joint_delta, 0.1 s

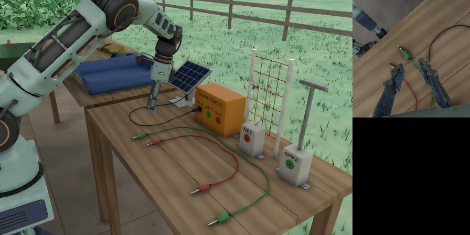R joints 8 48 45 80 -20 73 -119, 506 226 977, -24 12 -96, 42 91 1, 42. Torso joints 361. Base. Camera 90 -678 1415, 45 78 -44, 86 -50 0

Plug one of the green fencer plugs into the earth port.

R493512522538452503382500 B500500500
